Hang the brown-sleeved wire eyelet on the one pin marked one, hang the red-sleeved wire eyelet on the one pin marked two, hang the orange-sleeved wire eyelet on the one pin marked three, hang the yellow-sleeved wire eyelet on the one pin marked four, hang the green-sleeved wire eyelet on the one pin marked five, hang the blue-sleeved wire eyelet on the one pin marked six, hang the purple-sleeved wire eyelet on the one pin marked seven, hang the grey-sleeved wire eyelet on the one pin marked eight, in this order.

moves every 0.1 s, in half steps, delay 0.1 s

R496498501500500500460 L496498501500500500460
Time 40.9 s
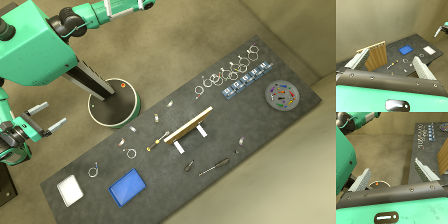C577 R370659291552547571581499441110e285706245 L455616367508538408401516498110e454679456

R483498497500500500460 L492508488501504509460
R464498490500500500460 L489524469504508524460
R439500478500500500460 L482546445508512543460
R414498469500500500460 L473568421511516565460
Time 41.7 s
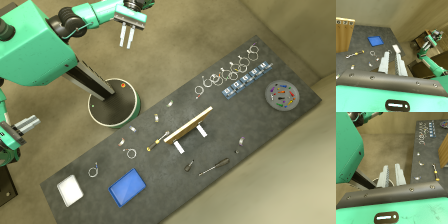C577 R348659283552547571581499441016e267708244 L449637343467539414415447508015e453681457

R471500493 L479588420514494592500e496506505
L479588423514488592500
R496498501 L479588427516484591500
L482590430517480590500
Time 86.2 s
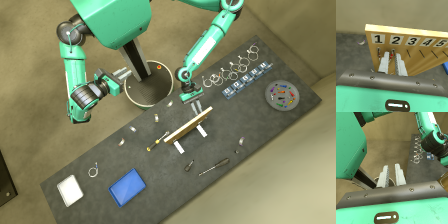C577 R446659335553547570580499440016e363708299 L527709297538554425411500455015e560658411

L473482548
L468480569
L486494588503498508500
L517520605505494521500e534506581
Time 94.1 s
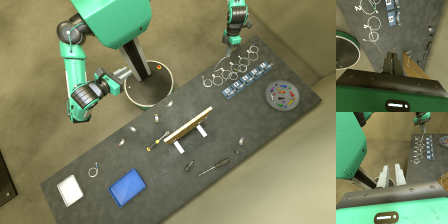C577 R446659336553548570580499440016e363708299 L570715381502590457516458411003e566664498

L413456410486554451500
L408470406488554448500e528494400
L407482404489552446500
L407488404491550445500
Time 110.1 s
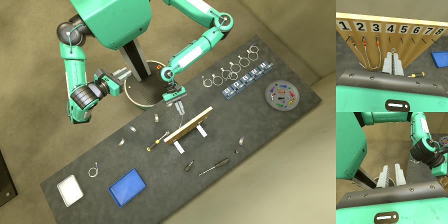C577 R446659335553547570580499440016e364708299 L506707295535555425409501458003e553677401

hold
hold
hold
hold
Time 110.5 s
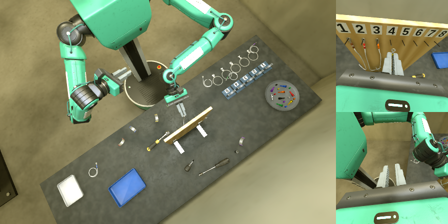C577 R446659335553547570580499440016e364708299 L507707293535555425409501458003e553678401

hold
L502498503
L503500505
hold
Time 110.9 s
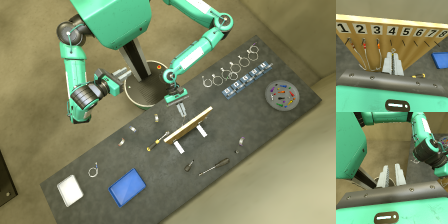C577 R446659335553547570580499440016e364708299 L507707294535555425409500458003e553678401

L502498506
hold
hold
L500498503
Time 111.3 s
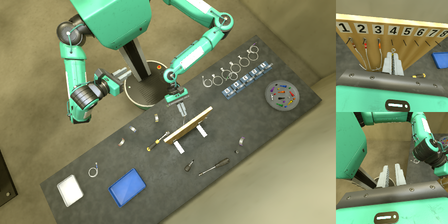C577 R446659335553547570580499440016e364708299 L508707294535555425409500458003e554678402

hold
hold
hold
hold
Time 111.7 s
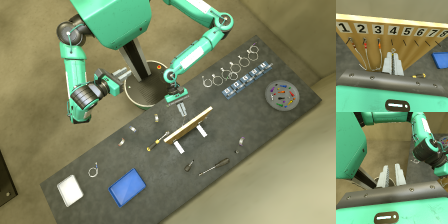C577 R446659335553547570580499440016e364708299 L508707294535555425409500458003e553678402

hold
hold
hold
hold
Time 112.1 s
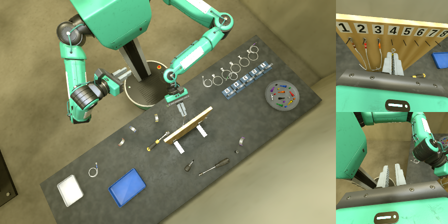C577 R446659335553547570580499440016e364708299 L508707294535555425409500458003e553678402

hold
hold
hold
hold
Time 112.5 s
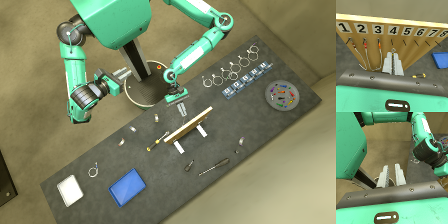C577 R446659335553547570580499440016e364708299 L508707294535555425409500458003e553678402

hold
hold
hold
hold
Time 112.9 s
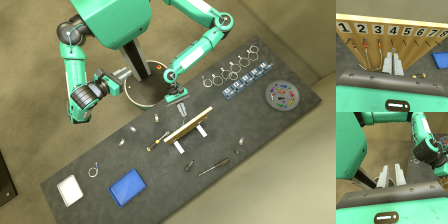C577 R446659335553547570580499440016e364708299 L508707294535555425409500458003e553678402

hold
hold
hold
hold
L505498497
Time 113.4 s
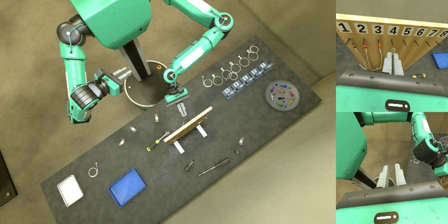C577 R446659335553547570580499440016e364708299 L508707294535555425409500458003e553678402

L509498489
L509498489
L507500493
L505502494
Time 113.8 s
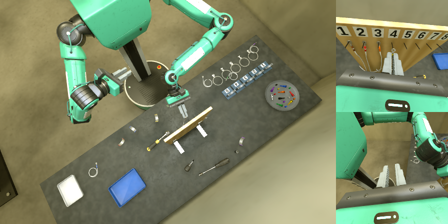C577 R446659335553547570580499440016e364708299 L509708292535555425409500458003e553678401

L505502494
L509502492
L510504490
L511506488
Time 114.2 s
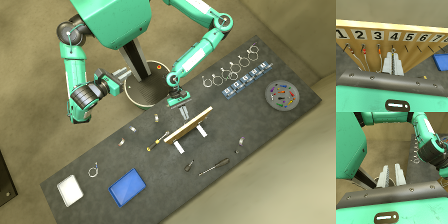C577 R446659335553547570580499440016e364708299 L511708289535555425409501458003e553678401

L509504489
L505502494
hold
hold
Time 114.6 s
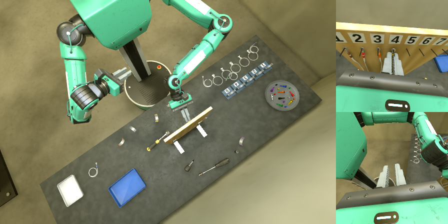C577 R446659335553547570580499440016e364708299 L513710287535555425409501458003e552678400

hold
hold
L502498503500500500515
L502498503500500500512
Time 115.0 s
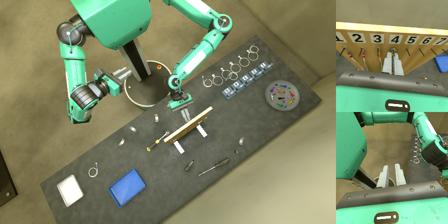C577 R446659335553547570580499440016e364708299 L513710287535555425409501458003e552678400

hold
hold
L496496505
L488490518
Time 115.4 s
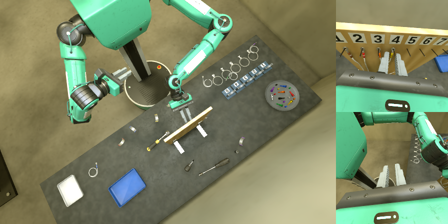C577 R446659335553547570580499440016e364708299 L513710287535555425409501458015e552678400

L479484536
L473480560
L476482580501500504500
L510502598501492519500
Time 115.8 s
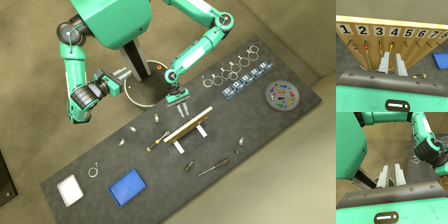C577 R446659335553547571580499440016e364708299 L508707296535555425409500458015e554678402

L546526602501482536500
L567538590496468557500
L566540571490456570500
L560536555488448574500
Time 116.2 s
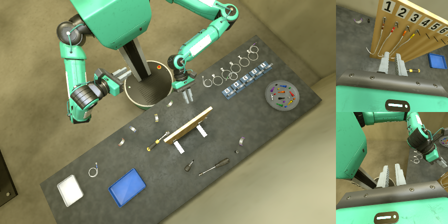C577 R446659336553547570580499440016e364708299 L517712314529563428422473444015e562683419

L551532549490444573500
L549530546491442572500
L549530546491440572500
L549530546494438568500
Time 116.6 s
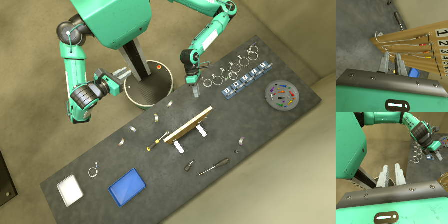C577 R446659335553547570580499440016e364708299 L528719325521571433474438426015e565694437

L550530548495438567500e500524563
L549528546497436566500
L548528547497434566500
L546530546499434564500
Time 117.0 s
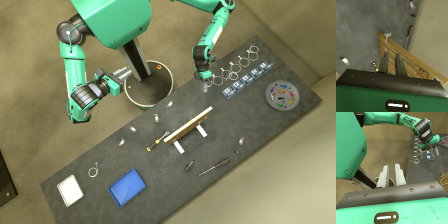C577 R446659336553548570580499440016e363708299 L538725334515578439540439432015e565700451

L549530546502432562500
L548528547503432561500
L548528547505430560500
L548528547506428557500
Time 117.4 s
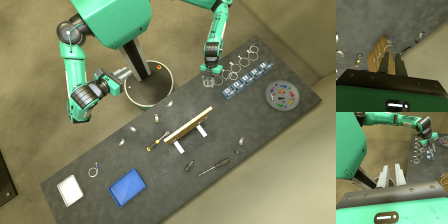C577 R446659336553547570580499440016e363708299 L549732344507583445588469465015e564704462

L546528546507428556500
L548528547509428555500
L548528547511426554500e496500529
L548528547514426551500e498498526
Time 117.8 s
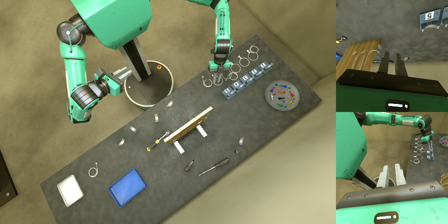C577 R446659336553548570580499440016e363708299 L559738354500587451598509516015e563706471

L548528547515424550500
L546528546516424547500
L546526546518422546500
L546528546519422545500
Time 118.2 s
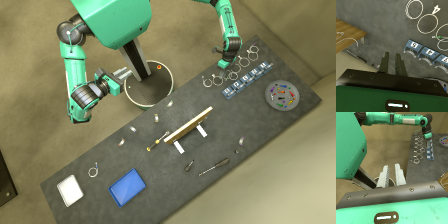C577 R446659336553548570580499440016e363708299 L569744363493591459566535566015e562705477

L548530547521422544500
L545534544521420541500
L544538542522418538500
L540542540520418535500
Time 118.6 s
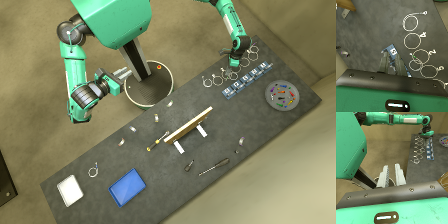C577 R446659336553548570580499440016e363708299 L579751373485593466506535594015e561706480

L538548537520418532500
L534554532519414531500e492512503
L531564527518414529500
L527582525515418526500
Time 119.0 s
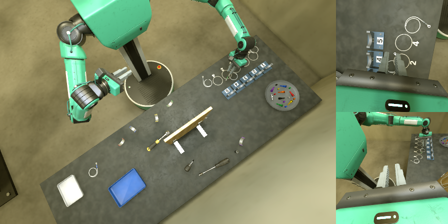C577 R446659336553548570580499440016e363708299 L587762380483594469444516581015e559708482

L522596521513426522500
L513596515509450516500
L506582508503476508500
L501562504501492502500
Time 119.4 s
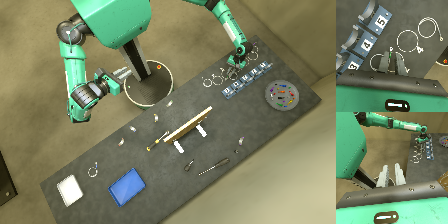C577 R446659336553548570580499440016e363708299 L591782384482594469413500550015e556715481

L498544501
L497522500
hold
hold
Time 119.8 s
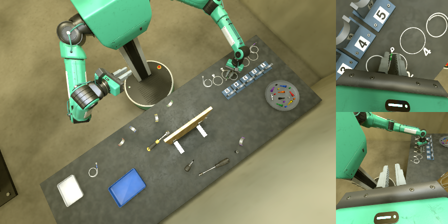C577 R446659336553548570580499440016e363708299 L592790384483594469412500548015e553719479

hold
hold
hold
L497496500
L496496498
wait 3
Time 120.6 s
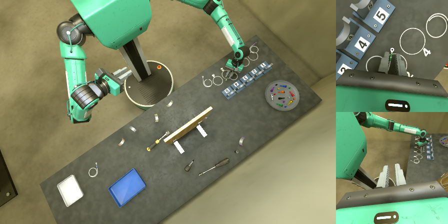C577 R446659336553548570580499440016e363708299 L591790383483594469412500548015e553719478

L498500501
L498504501
L498506501
L498506501
L498508501
